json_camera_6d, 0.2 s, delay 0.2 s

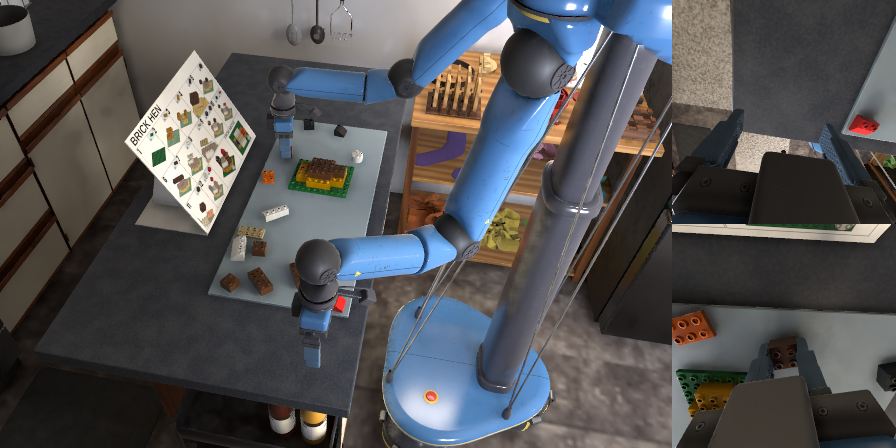R -144 -212 1585, -2 71 71, -5 -71 71, 30. L -34 220 1070, -2 71 71, 19 -69 70, 94. Base. Camera 1910, 2 -71 -71
{"right": {"position": [-0.144, -0.212, 1.585], "rotation": [-0.999, 0.019, -0.046, -0.046, -0.707, 0.706], "gripper": 0.030}, "left": {"position": [-0.034, 0.220, 1.070], "rotation": [-0.982, -0.145, 0.118, 0.186, -0.692, 0.698], "gripper": 0.094}, "base": [0.000, 0.000, 0.000]}

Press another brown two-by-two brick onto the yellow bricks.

{"right": {"position": [-0.131, -0.229, 1.540], "rotation": [-1.000, -0.023, -0.008, 0.011, -0.707, 0.707], "gripper": 0.000}, "left": {"position": [-0.034, 0.220, 1.070], "rotation": [-0.982, -0.146, 0.118, 0.186, -0.691, 0.698], "gripper": 0.094}, "base": [0.000, 0.000, 0.000]}
